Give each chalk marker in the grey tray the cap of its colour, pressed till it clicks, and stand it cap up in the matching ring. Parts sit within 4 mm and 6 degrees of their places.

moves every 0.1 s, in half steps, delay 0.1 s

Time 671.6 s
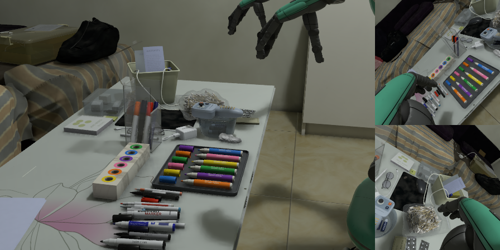C520 R549562629500600499410500544096t515488623i521606624m504606625r487607622l472604602e626534683 L556553502500600499589500455096t515512623i521394624m504394625r487393622l472396602e633562473

hold
B501503502
B504511507
L499500498 B507523515
B510536523
B513546529
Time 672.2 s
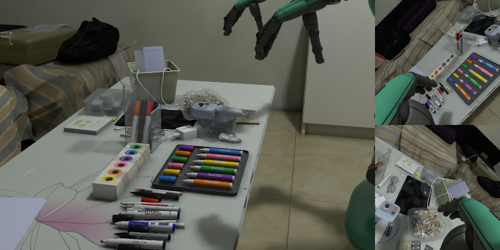C520 R543562621500600499409500542096t515488623i521606624m504606625r487607622l472604602e620534678 L554552494500600499591500458096t515512623i521394624m504394625r487393622l472396602e632562469

B516554534
R499498498 B517560538
B518565541
B518566542
B518566542
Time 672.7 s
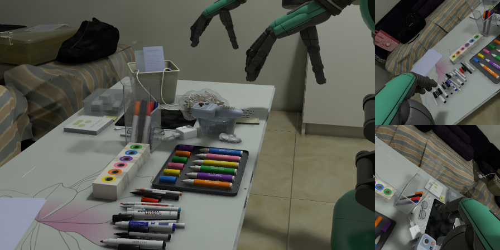C520 R517562578500600499404500529096t515488623i521606624m504606625r487607622l472604602e588534647 L544552453500600499595500470096t515512623i521394624m504394625r487393622l472396602e626562441

B517563540
B516557536
B514549532
B511540526
B509530519
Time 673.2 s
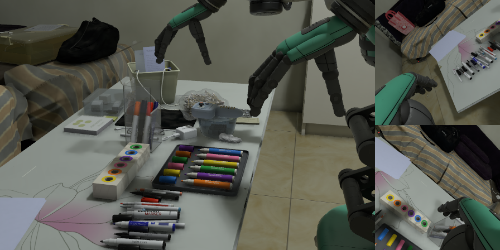C520 R497562532500600500401500517096t515488623i521606624m504606625r487607622l472604602e558534609 L541553412500600500599500483096t515512623i521394624m504394625r487393622l472396602e623562409

B506519512
hold
hold
hold
hold
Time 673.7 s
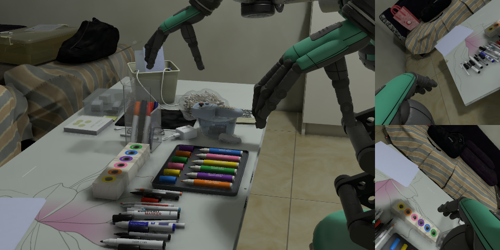C520 R494562522500600499401500514096t515488623i521606624m504606625r487607622l472604602e550534597 L541552403500600500599500486096t515512623i521394624m504394625r487393622l472396602e623562400

hold
hold
hold
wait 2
Ri501500500r500487501l500497502
Ri502500500m501500500r500460494l502476507
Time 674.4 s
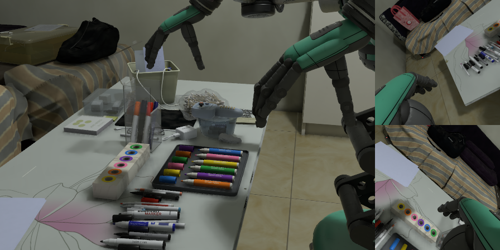C520 R494562522500600499401500514096t515488623i521606624m504606625r487607622l472604602e550534597 L541552403500600500599500486096t515512623i521394624m504394625r487393622l472396602e623562400

Rm502500500r502438468l506444494
Ri502500500m502500500r503447450l507438465
Rr502474451l505460454
Rr501495472l502489463
Rl500500487
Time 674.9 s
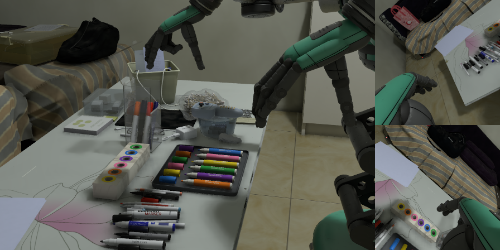C520 R494562522500600499401500514096t515488623i523605624m506606625r490541584l478541586e550534597 L541552403500600499599500486096t515512623i521394624m504394625r487393622l472396602e623562400

Rl501500497
Rl500500498
Rl500501497 Li501500500r500513502l500503502
Li502500500m501500500r501546492l502524507
Lm502500500r502562468l506556494
Li502500500r502552450l507562466
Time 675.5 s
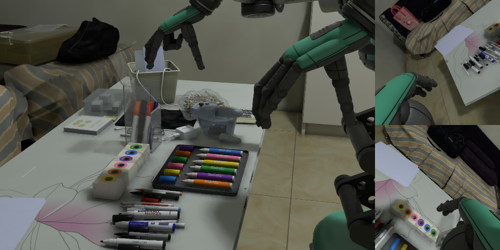C520 R494562522500600499401500514096t515488623i524605624m506606625r490540566l478539560e550534597 L541552403500600499599500486096t515512623i522395624m504394625r488409623l472401605e623562400

Lr501522455l505540454
Lr501505476l502512463
Ll500500486
Rt500501500i500497501m500499500 Lt500499500i500503501m500501500r501500495l500499494
R501504502500496500500t500506501i500490501m500493500 L496506512500504500500t500494501i500510501m500507500
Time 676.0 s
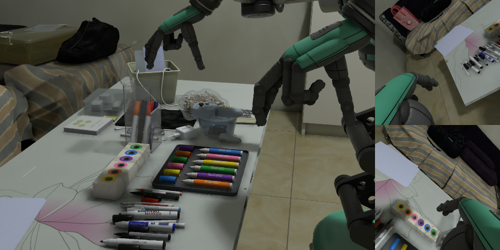C520 R494562522500600499401500514096t515488623i524605624m506606625r490540566l478539560e550534597 L541552403500600499599500486096t515512623i524395624m506394625r490460570l479462562e623562400

R500510506500492500500t500512501i500485501m500488500 L488518530500508500500t500489501i500515501m500512500
R500518513497486499500t500514501i500488500m500488500 L477530551500514500500t500485501i500512500m500512500
R500524517497480499500t500512501i500490500m500488500 L470540569500518500500t500487501i500510500m500512500
R501528519497476499500t500511500i500489500m500488500 L466546581500522500500t500488500i500511500m500512500
R501532521497472499500t500512500i500488500m500488500 L465550588500526500500t500487500i500512500m500512500
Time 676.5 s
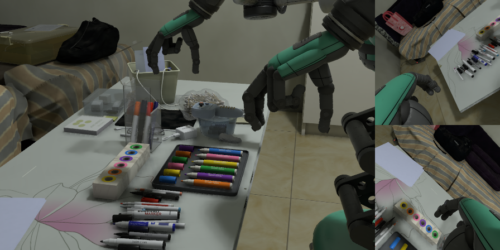C520 R494566524501600498400501504074t515502625i524589626m506593625r490540566l478539560e553536601 L537558413500600499597499477073t515497624i524411625m506407625r490460566l478461560e623563401

R501534521497472499500t500511500i500489500m500488500 L465552590501526502500t500489500i500511500m500512500
R501534521497472499500t500510500i500488500m500488500 L465552590501526502500t500489500i500512500m500512500
R501534521497470497500t500510500i500487500m500488500 L466550592501526502500t500491500i500512500m500512500
R500532523497470497500t500509500i500487500m500488500 L466550592500528500500t500491500i500513500m501512500
R500534523497472499500t500510500i500494500m500488500 L468550593500528500500t500490500i500506500m501512500
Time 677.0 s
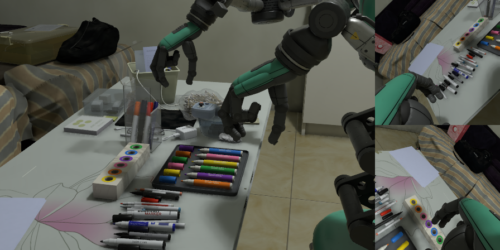C520 R494574529502600497402502479039t515518625i524571626m506574625r490540566l478539560e559541610 L528571435500600499589499455038t515481625i524429626m506426625r490460566l478461560e618561397

R499534522497472499500t500511500i500495500m500495500 L470548592501528502500t500490500i500505500m500505500
R501534521497470499500t500504500m500495500e522504524 L472546596501528504500t500495500m500504500
R501532521497472499500t500505500 L474546595501530502500e413434468
R500526517497478499500t500504499i500497499m500496499 L480538578501526502500t500494498i499504499m500505499r500500499l500500499e419428472
R500518513497484499500t500503500i500500499m500499500 L488524554503518501500t500498500i500500499m500501500r499500500l501500500e441438484
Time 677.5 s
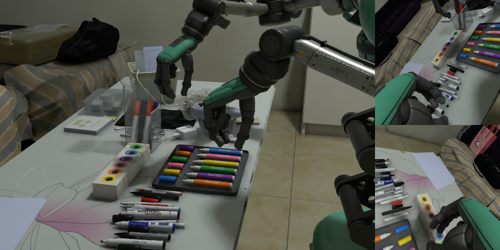C520 R494583535505600496411502455018t515529625i524562626m506563626r490540566l478539560e565543616 L521584460500600499575499434018t515471625i524438626m506437626r490460566l478461560e600549389

R501514508497488499500i500501500 L492518537503512501500e454450491
R500508506500490500500 L492512535503510501500i500498500e453446494
R503512507499490498500 L492514531500510500500e454456498
R501512508499490498500 L492514529500510500500e463502510
R500518513497484499500 L490524548501516502500r501500500e469582526
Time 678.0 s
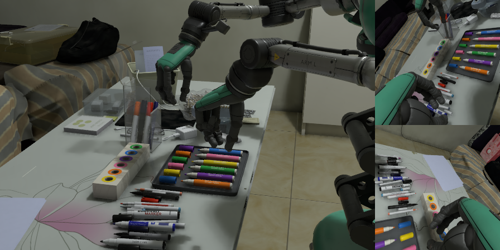C520 R494587537506600495417503444015t515532625i524562626m506562626r490540566l478539560e567544618 L519590471501600499566499425016t515469625i523438625m506438625r490460566l479461560e586534387

R502528516497476499500 L491536580502528499500e454636555
R499532520497472499500 L495538602502536499500
R499534522497472499500 L501536604500538500500
R501534521497472499500 L507532600501538502500
R501532521497470499500 L513526593501538502500
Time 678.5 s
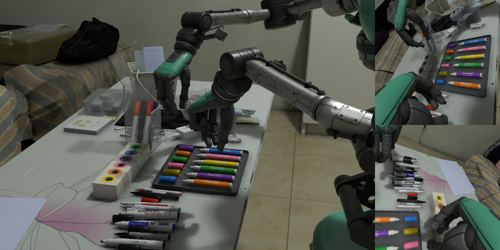C520 R494594542508600495430502429015t515532625i524562626m506562626r490540566l478539560e569546619 L517598491501600500546500411016t515469625i523438625m506438625r491460566l479461560e574560401

R501534521497470497500 L519522591500538500500
R501536521497470497500 L520522589500538500500
R501540519497472499500 L520522587502538499500
R500544517497472499500 L521524584502536499500
R501550515497472499500 L518532577500536500500
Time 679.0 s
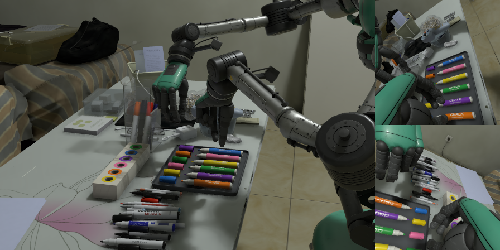C520 R495604547511599495450501413015t515532625i524562626m506562626r490540566l478539560e570550617 L521604514500600500513500401016t515469625i523438625m506438625r491460566l479461560e563572419

R500554513497472499500 L517542568501538502500
R501554508499476498500 L513550551502534499500
R500548504500482500500 L509554535502530499500
R501534502500488500500 L505546519502520499500
R501522502500492500500 L503534507503514501500
